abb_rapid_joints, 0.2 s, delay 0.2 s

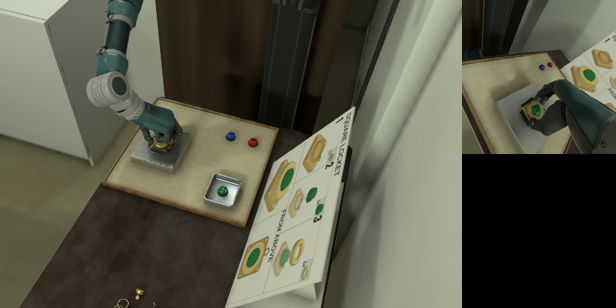R joints 59 25 -78 47 105 -82 -112, 545 -125 58, 0 -2 -100, -59 81 -2, 35, tips 14 21 124, 24 71 126, 6 71 125, -10 40 60, -21 40 54. Torso joints 773. Base. Camera 1158 337 901, -59 -25 -77, -44 90 4
MoveAbsJ [58.9,25.3,-78.0,47.3,105.3,-81.7,-112.1], vmax, fine, tool0;
g_MoveTo 34.9;
Set_thumb [14.0,20.9,124.4];
Set_index [24.0,70.8,125.6];
Set_middle [5.9,70.9,125.0];
Set_ring [-9.6,39.8,59.8];
Set_little [-21.1,39.6,54.0];
Set_torso [772.5];
Set_base [0.0,0.0,0.0];

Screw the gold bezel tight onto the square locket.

MoveAbsJ [52.5,40.4,-76.9,71.6,101.3,-49.9,-66.6], vmax, fine, tool0;
g_MoveTo 20.2;
Set_thumb [17.0,33.9,121.4];
Set_index [23.0,63.6,124.5];
Set_middle [5.9,65.7,123.8];
Set_ring [-9.5,40.8,56.8];
Set_little [-21.1,40.6,52.0];
Set_torso [774.2];
Set_base [-0.1,0.0,0.0];
